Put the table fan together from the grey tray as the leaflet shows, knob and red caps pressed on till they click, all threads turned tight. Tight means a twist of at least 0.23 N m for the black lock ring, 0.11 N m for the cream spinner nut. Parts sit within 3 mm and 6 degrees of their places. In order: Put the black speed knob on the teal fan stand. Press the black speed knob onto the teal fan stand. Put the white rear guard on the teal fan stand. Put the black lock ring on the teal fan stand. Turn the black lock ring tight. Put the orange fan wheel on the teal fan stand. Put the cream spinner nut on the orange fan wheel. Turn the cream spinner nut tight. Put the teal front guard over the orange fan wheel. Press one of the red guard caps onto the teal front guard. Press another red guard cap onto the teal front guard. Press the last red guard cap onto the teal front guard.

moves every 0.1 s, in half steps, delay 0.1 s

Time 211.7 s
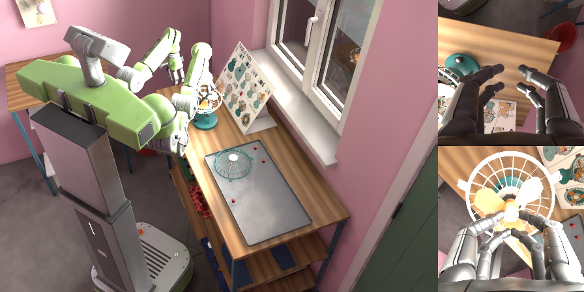C548 R479826629500600500598500479020t518482646i518518646m482505646r482494646e462777555 L443831667500600500449500586023t518519646i518480647m482480646r482519646e401779602

R488502504502590501500
R487502508500610500500
R489500509500614500500
R492500512500614500500
R497500515500614500500
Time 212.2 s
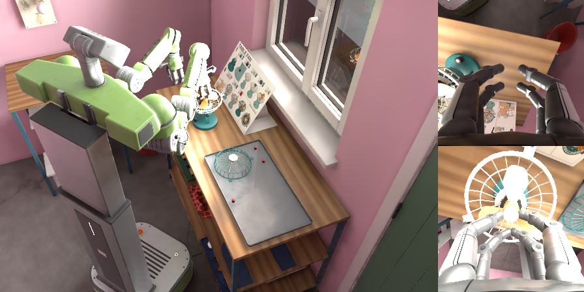C548 R476826632500600500546500411020t518483646i518518646m482505646r482494646e461781558 L443831667500600500449500586023t518519646i518480647m482480646r482519646e401779602

R501500516500614500500
R504500515500614500500
R508500513500614500500
R512500511501614498500
R516500508501614498500
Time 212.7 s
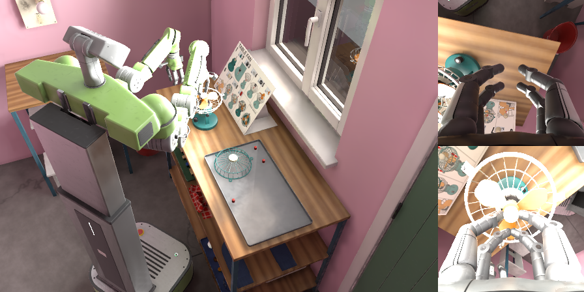C548 R477826637500600500443500418020t518483646i518518646m482505646r482494646e462783563 L442831667500600500449500586023t518519646i518480647m482480646r482519646e401779602

R518500505502614501500
R521500502502614501500
R521500497500614500500
R521500495501612498500
R520500489501612498500
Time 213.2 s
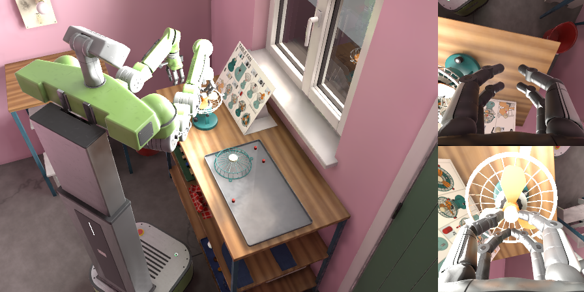C548 R481826638500600500400500502020t518483646i518519646m482505646r482494646e464783565 L442831667500600500449500586023t518519646i518480647m482480646r482519646e401779602

R517500485502614501500
R517500482502614501500
R512500479500614500500
R507500478500612500500i500481492
R505500479500608500500
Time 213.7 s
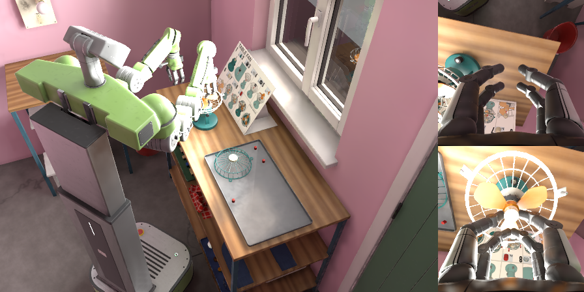C548 R484827636500600500455500589020t518483646i518519646m482505646r482494646e466787564 L443831667500600500449500586023t518519646i518480647m482480646r482519646e401779602

R502500479500600500500
R501500484500564500500
R501500491500528500500
R502500494
hold
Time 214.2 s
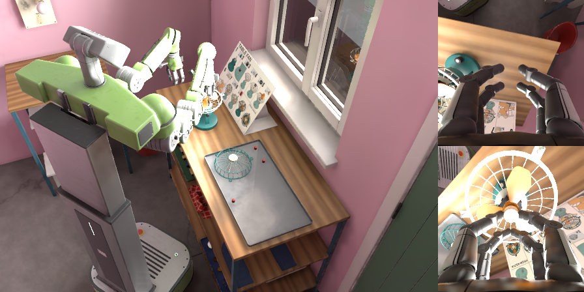C548 R485827632500600501525499597019t519483646i518518646m482505646r482494646e466791562 L442831667500600500448500586023t518519646i518480647m482480646r482519646e401779602

hold
Rt500506498i500490497m500490495r500510496
Rt500501500i500499500m500499500r500501500
Rt500499500i500501500m500501500r500499500
Rt500498500i500501500m500501500r500499500
Ri500502499m500502499r500498499
R499496494500500500500t500498500i500502500m500502500r500498500
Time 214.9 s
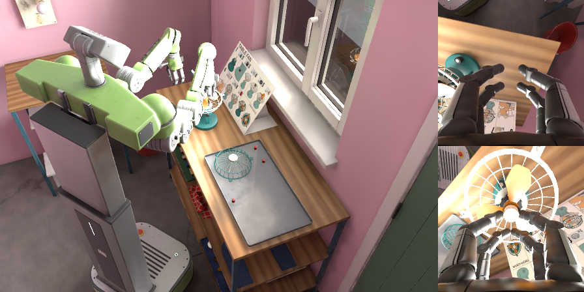C548 R485827632500600500525500597024t519480646i518520646m482507647r482492647e466791562 L443831667500600500449500586023t518519646i518480647m482480646r482519646e401779602

Rt500491500i500509500m500512500r500487500
Rt500490500i500509501m500519500r500483500
Rt500494500i500506501r500485500
Rt500499500i500501500r500491500
Rt500502500i500498500
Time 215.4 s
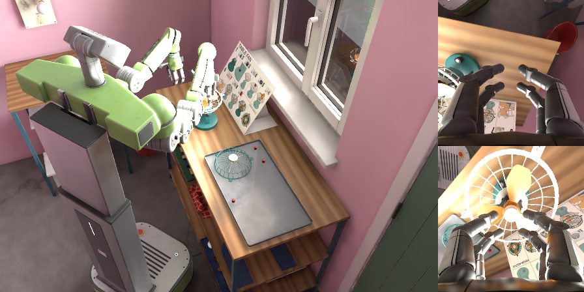C548 R485827632500600500525500597041t519472646i518528646m482525646r482475646e466791562 L443831667500600500449500586023t518519646i518480647m482480646r482519646e401779602

Rr500498500
R495496497500474500500
R486496500500428500500
R479496503500398500500
R478492504500388500500
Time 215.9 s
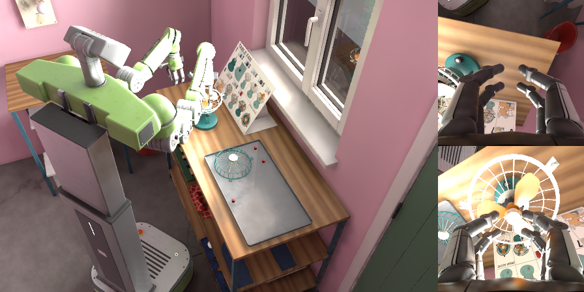C548 R482827633500600500479500598038t519473646i518526646m482526646r482474646e465790562 L443831667500600500449500586023t518519646i518480647m482480646r482519646e401779602

R484494501500386500500
R492496497500386500500
R498498496500388500500
R501498496500388500500
R501498496500388500500
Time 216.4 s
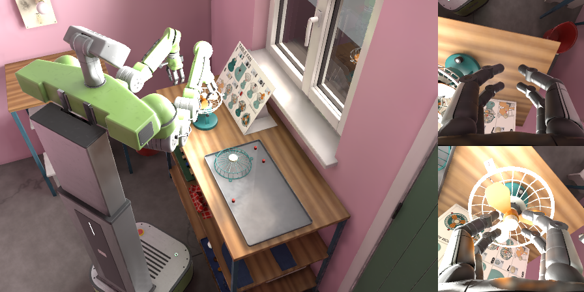C548 R480826634500600500407500538037t519473646i518526646m482526646r482473646e464787562 L443831667500600500449500586023t518519646i518480647m482480646r482519646e401779602

R498498496500386500500
R498498496500386500500
R501496496501388498500
R501498496500388500500
R499498497500388500500
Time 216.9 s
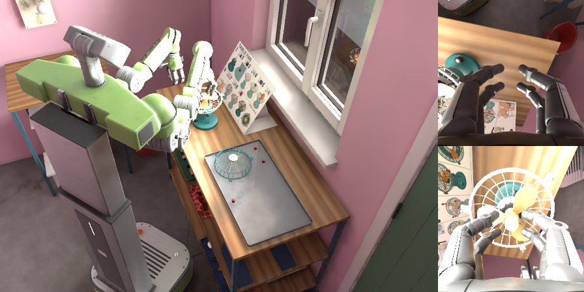C548 R480826634500600500431500428037t519473646i518526646m482526646r482473646e463783561 L443831667500600500449500586023t518519646i518480647m482480646r482519646e401779602

R499498497502386501500
R499498494500386500500
R501498496500388500500
R499498497500388500500
R499498497500386500500
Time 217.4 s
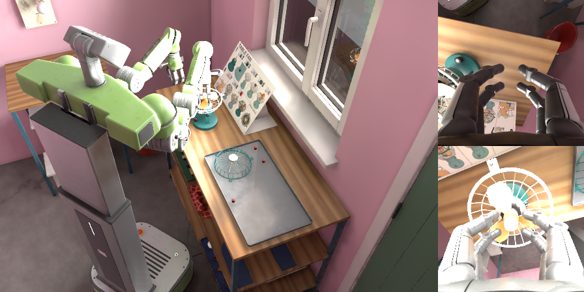C548 R480826634500600500531500405037t519473646i518526646m482526646r482473646e463778560 L443831667500600500449500586023t518519646i518480647m482480646r482519646e401779602

R499498497500386500500
R501498496502386501500
R501498496502388501500
R501498496500414500500t500504500i500496500m500496500r500505500
R499498497500460500500
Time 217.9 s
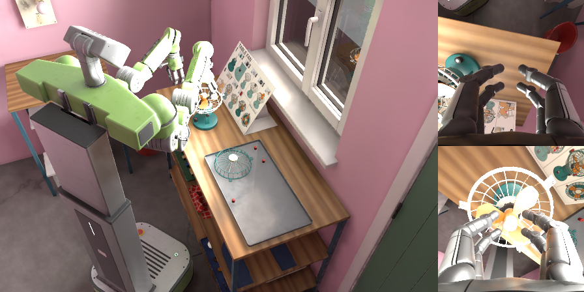C548 R481826634500600500595500470037t519473646i518526646m482526646r482474646e463773559 L443831667500600500449500586023t518519646i518480647m482480646r482519646e401779602

Rt500504500i500496500m500496500e501512503
Rt500504500i500496500m500496500r500505500e501514503
R499498494500500500500t500504500i500496500m500496500r500505500
Rt500504500i500496500m500496500
Rt500504500i500496500m500496500r500505500
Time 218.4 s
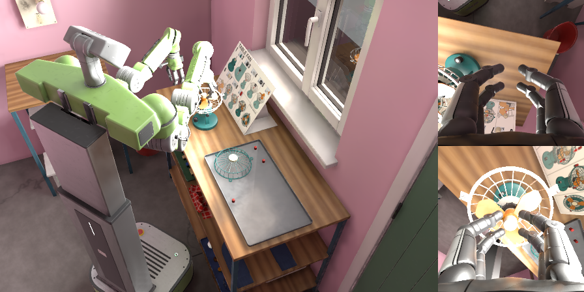C548 R480826634500600500598500480023t519481646i518520646m482520646r482482646e463773559 L443831667500600500449500586023t518519646i518480647m482480646r482519646e401779602

R499500497t500504500i500496500m500496500r500505500
Rt500504500i500496500m500496500r500505500
Rt500504500i500496500m500496500r500505500
Rt500504500i500496500m500496500r500505500
Rt500504500i500496500m500496500r500505500
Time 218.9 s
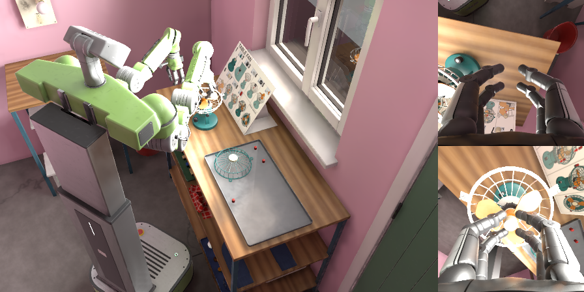C548 R480826634500600500598500480011t519487646i518514646m482514646r482488647e463773559 L443831667500600500449500586023t518519646i518480647m482480646r482519646e401779602

Rt500504500i500496500m500496500r500505500
Rt500504500i500496500m500496500r500505500
Rt500504500i500496500m500495500r500505499
Rt500504500i500496500m500495500r500504499
Rt500504500i500495500m500495500
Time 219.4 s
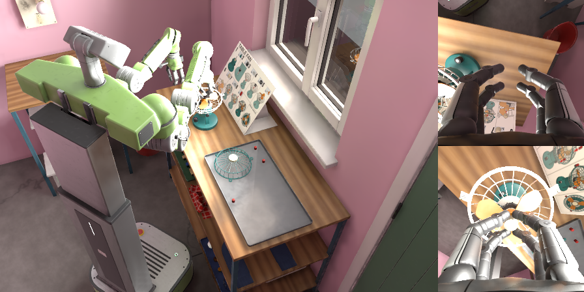C548 R480826634500600500598500480001t519492646i518509646m482509647r482493647e463773559 L443831667500600500449500586023t518519646i518480647m482480646r482519646e401779602

Ri500495500
Rt500505498i500493497m500492497r500509497
Rt500510495i500485492m500485492r500517492
Rt500515493i500480489m500479489r500523489
Rt500512494i500484491m500483491r500519490
R499496497500526500500t500509496i500487494m500486494r500516493
R501496496500572500500
R501496496501602498500
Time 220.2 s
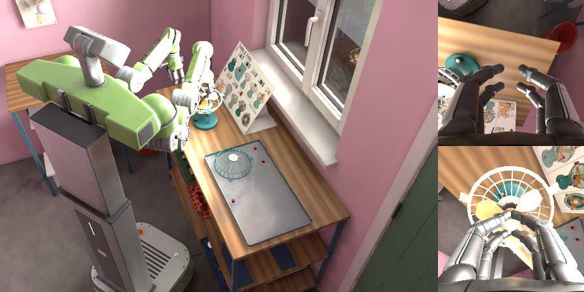C548 R480826634500600500594500465000t519495646i518506646m482506647r482495647e463775559 L443831667500600500449500586023t518519646i518480647m482480646r482519646e401779602

R501498498501612498500t499510495i500486493m500484492r500516492
R499498497500614500500t499511494i500484492m500482491r500518490
R501498496500614500500t500513493i500482490m500480489r500520489
R501498498500614500500i500481490r500521488
R501498498500614500500
